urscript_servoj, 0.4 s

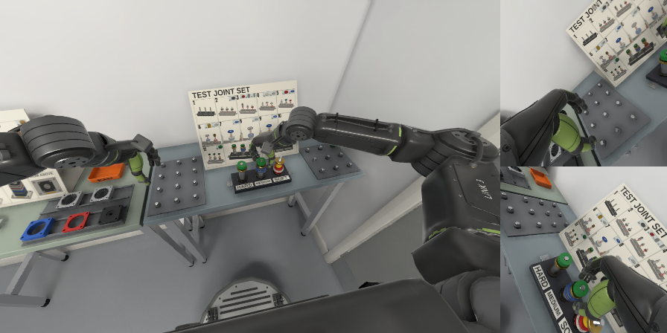R joints 83 49 -86 111 66 -59 33, 497 -125 901, 0 -1 -100, 82 57 0, 42, tips 11 16 124, 24 73 125, 6 73 125, -10 41 66, -21 39 60. L joints 106 62 -99 128 66 -72 66, 447 210 969, 1 -1 -100, -100 8 -1, 53, tips 15 -13 124, 24 -81 126, 6 -81 125, -10 -40 66, -21 -39 59. Torso joints 362. Base. Head -10 48. Camera 100 -14 1329, 66 -12 -75, -17 -98 0
servoj([1.4546, 0.8527, -1.5005, 1.9389, 1.1536, -1.0232, 0.5743]) # right
rq_move(143) # right
set_thumb([0.011, 0.016, 0.124]) # right
set_index([0.024, 0.073, 0.125]) # right
set_middle([0.006, 0.073, 0.125]) # right
set_ring([-0.010, 0.041, 0.066]) # right
set_little([-0.021, 0.039, 0.060]) # right
servoj([1.8582, 1.0895, -1.7353, 2.2316, 1.1443, -1.2520, 1.1518]) # left
rq_move(113) # left
set_thumb([0.015, -0.013, 0.124]) # left
set_index([0.024, -0.081, 0.126]) # left
set_middle([0.006, -0.081, 0.125]) # left
set_ring([-0.010, -0.040, 0.066]) # left
set_little([-0.021, -0.039, 0.059]) # left
set_torso([0.362])
set_base([0.000, 0.000, 0.0000])
set_head([-0.1744, 0.8392])

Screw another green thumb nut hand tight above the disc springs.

servoj([1.4513, 0.8539, -1.4954, 1.9369, 1.1573, -1.0264, 0.5677]) # right
rq_move(153) # right
set_thumb([0.015, 0.020, 0.124]) # right
servoj([1.8565, 1.0874, -1.7361, 2.2278, 1.1425, -1.2496, 1.1508]) # left
set_base([0.000, 0.000, 0.0003])
